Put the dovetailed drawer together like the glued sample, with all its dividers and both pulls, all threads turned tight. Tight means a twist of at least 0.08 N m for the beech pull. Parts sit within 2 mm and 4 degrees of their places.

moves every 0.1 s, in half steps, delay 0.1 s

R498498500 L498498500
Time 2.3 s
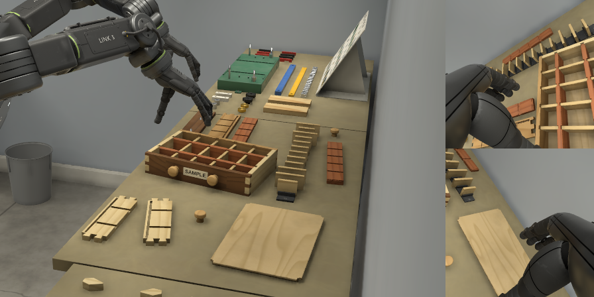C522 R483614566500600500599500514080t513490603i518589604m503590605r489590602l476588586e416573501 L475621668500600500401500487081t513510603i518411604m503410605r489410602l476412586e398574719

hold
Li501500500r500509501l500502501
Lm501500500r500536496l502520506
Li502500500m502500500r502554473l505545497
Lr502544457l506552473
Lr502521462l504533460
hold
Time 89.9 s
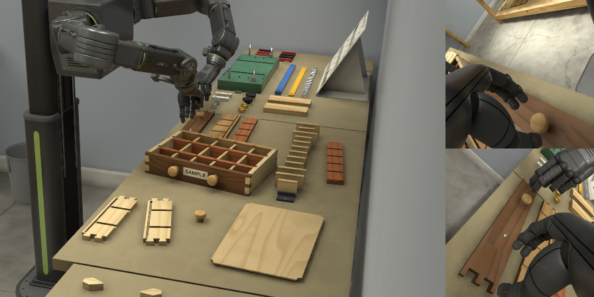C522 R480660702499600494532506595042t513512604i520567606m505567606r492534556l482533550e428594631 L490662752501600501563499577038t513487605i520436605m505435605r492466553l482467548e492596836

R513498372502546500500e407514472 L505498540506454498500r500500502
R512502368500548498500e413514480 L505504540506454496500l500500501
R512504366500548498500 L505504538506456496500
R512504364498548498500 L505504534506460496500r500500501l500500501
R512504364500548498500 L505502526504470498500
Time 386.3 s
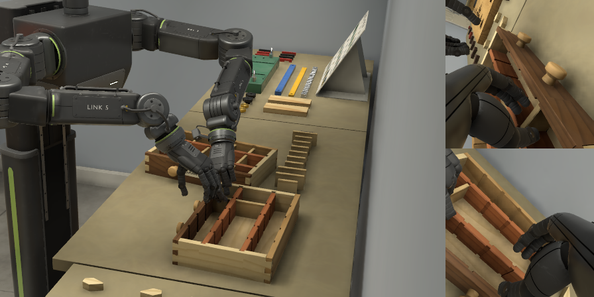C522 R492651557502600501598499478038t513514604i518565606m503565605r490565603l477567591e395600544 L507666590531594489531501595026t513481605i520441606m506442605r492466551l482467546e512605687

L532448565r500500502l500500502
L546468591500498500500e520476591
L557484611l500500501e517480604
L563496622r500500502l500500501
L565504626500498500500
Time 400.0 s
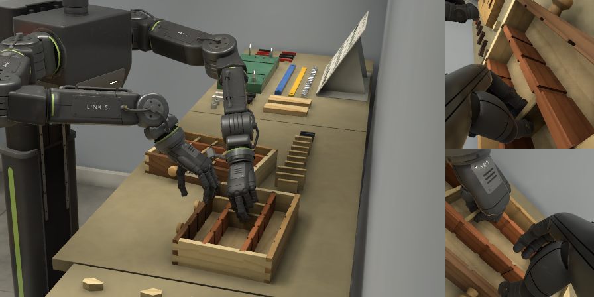C522 R492651557501600501598499478038t513514604i518565606m503565605r490565603l477567591e395599544 L518672571532594489523503597005t511471605i520455606m505453605r492464547l482465543e502606668

L498494504t500502500i500494501m500497500
L498480504t501506499i500489499m500493500r500500501l500500501
L500464506t502510499i501483497m500489500r500503503l500500503
L502444512t502507499i500486498m500492500r500502505l500501503
Re504500502 L505430522t501504500i500494499r500501503l501502505e517454524
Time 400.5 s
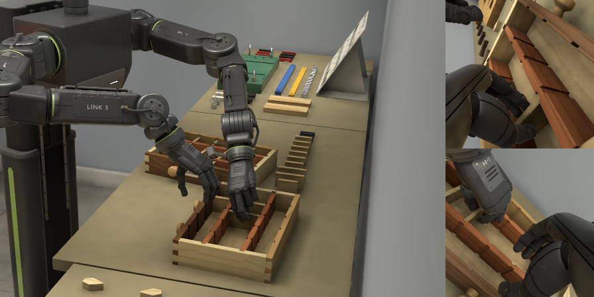C522 R492651557501600501598499478038t513514604i518565606m503565605r490565603l477567591e395599544 L519670571532594489523503597019t511477604i519446606m505445605r492465548l481465544e503604668

L515434546r500500502l501502503e527452543
L524448571r500499503e536452565
L537470601i501501500l500500501e544466591
L545484621r500500503l500500502e545472607
L550496633
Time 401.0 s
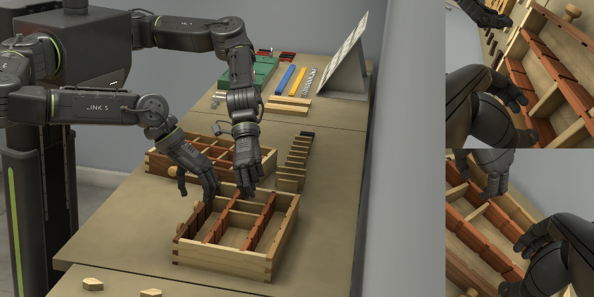C522 R492651557501600501598499478038t513514604i518565606m503565605r490565603l477567591e395599544 L522659581532594489523503597028t512481604i519440605m505441605r492466554l482467548e509595679

L550502637
L550504637502500500500
L550506639e519502622
L550506639e511504620
L550506639e503508620
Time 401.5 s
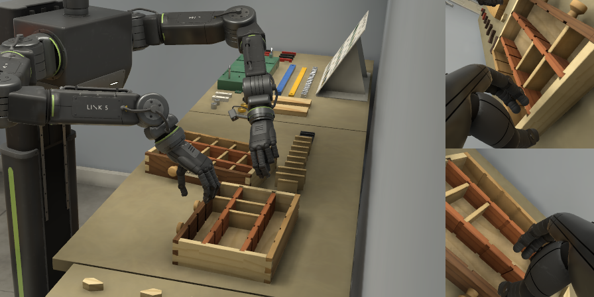C522 R492651557501600501598499478038t513514604i518565606m503565605r490565603l477567591e395600544 L533659607533594489523503597028t512481604i520440605m505441605r492466555l482467550e516592704

L552506639502500500500e495514620
L552504639e489520614
L552504637e481524615
L552504637502502500500e477524605
L552506637
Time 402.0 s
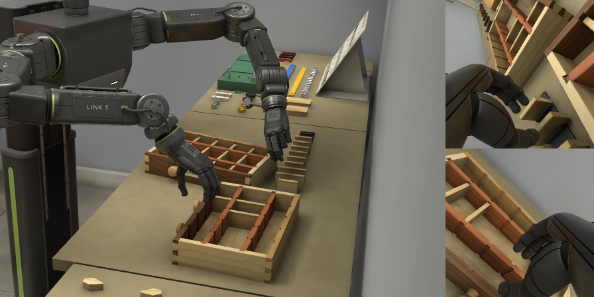C522 R492651557501600501598499478038t513514604i518565606m503565605r490565603l477567591e395600544 L543659635533594490523502597028t512481604i520440605m505441605r492466555l482467550e514594729

L552506637
L552506637502500500500
L550504637
L550504635
L550504635502500498500e468510559
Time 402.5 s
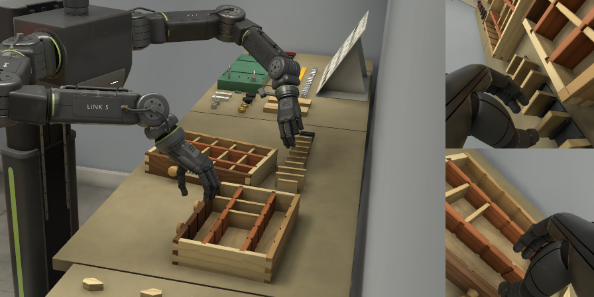C522 R492651557501600501598499478038t513514604i518565606m503565605r490565603l477567591e395599544 L554661663532594490524502597028t512481604i520440605m505441605r492466555l482467550e507600748

L550506633
L547508627
L541516611
L532522589
L522526559
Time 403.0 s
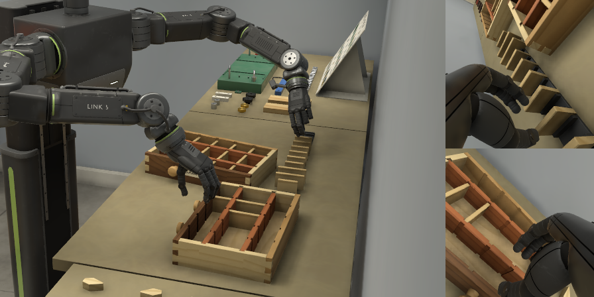C522 R492651557501600501598499478038t513514604i518565606m503565605r490565603l477567591e395599544 L564663689533594491524501597028t512481604i520440605m505441605r492466555l482467550e500603759

L513524534
L504516516
hold
hold
hold
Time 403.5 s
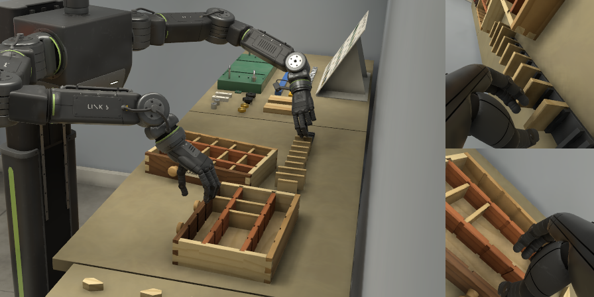C522 R492651557501600501598499478038t513514604i518565606m503565605r490565603l477567591e395599544 L567667697533594491524501597028t512481604i520440605m505441605r492466555l482467550e500604760

hold
hold
L498498498
L496498496
L496498494
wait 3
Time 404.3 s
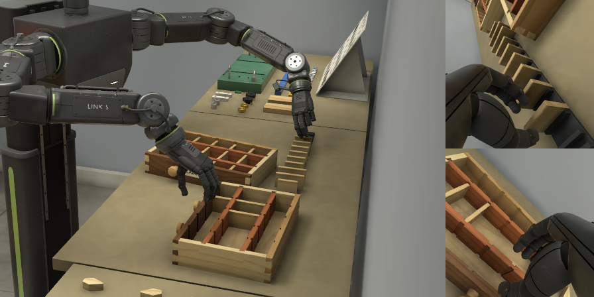C522 R492651557501600501598499478038t513514604i518565606m503565605r490565603l477567591e395599544 L567667696533594491524501597028t512481604i520440605m505441605r492466555l482467550e500604760

L498520502502500500500t500499500m500501500
L500536502t500495500i500504500m500505500
L500536502
Lt500495500i500504500m500505500
Lt500496500i500504500m500505500
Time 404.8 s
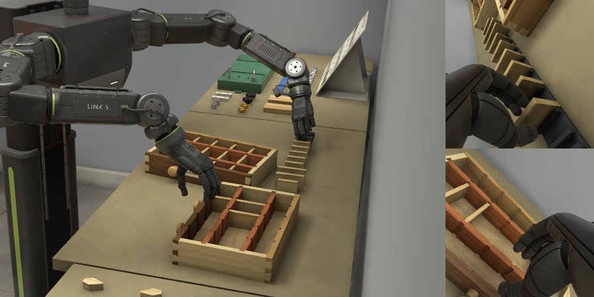C522 R492651557501600501598499478038t513514604i518565606m503565605r490565603l477567591e395599544 L567672697533594492524500597020t512477604i520444605m505445605r492466555l482467550e501606758

Lt500496500i500504500m500505500
Lt500496500i500504500m500505500
Lt500496500i500504500m500505500
Lt500496500i500504500m500505500
L498494500t500495500i500505500m500505500
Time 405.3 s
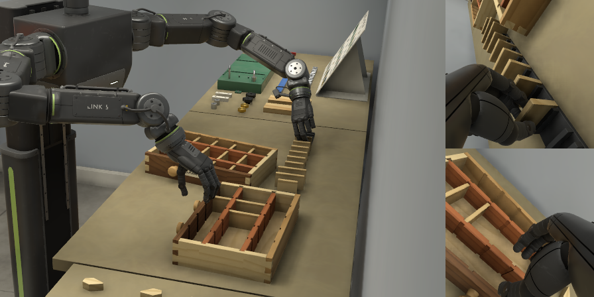C522 R492651557501600501598499478038t513514604i518565606m503565605r490565603l477567591e395599544 L567672697533594492524500597008t512472605i520449605m505452605r492466555l482467550e501606758

L498478500t500500499i500505500m501500500
L498460500t500500499i500505500m500499499
L496432498t500495499i499501500m500503499e494476510
L494410490t501488497i499502498m499506498r500500499l500500499e494470510
L489408470t502483495i498504498m499509497r500500497l500500498e500472500
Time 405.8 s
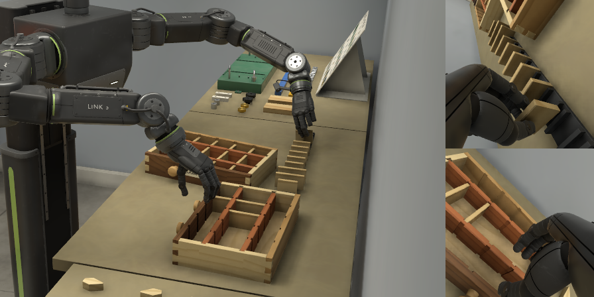C522 R492651557501600501598499478038t513514604i518565606m503565605r490565603l477567591e395599544 L567665696533594492524500597005t512471605i520453606m505453606r492466555l482467550e500604759

L485420446t502483494i498507497m499509496l501500498e510476486
L478446415500502502500m500509495l501500498e521478469
L473468389r500500498l501500498
L467486371500502502500i499508497r500500498
L464492363500502502500
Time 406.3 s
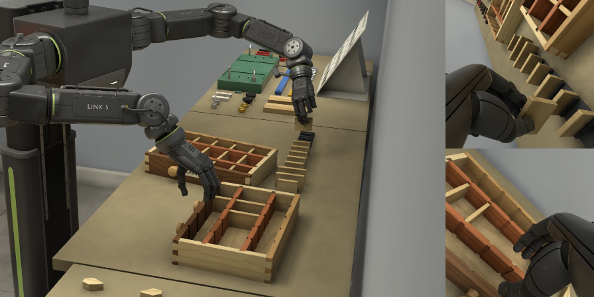C522 R492651557501600500598499478038t513514604i518565606m503565605r490565603l477567591e395600544 L564653682532594492525500597003t513469605i519453605m506454606r492466552l483467547e502599757

L462496361500504502500t500485495r500500498l500500498
L462498359e542488413
L462498359498504502500e539484405
L462498359t500484494r499499498l500499498
L462498361498504502500
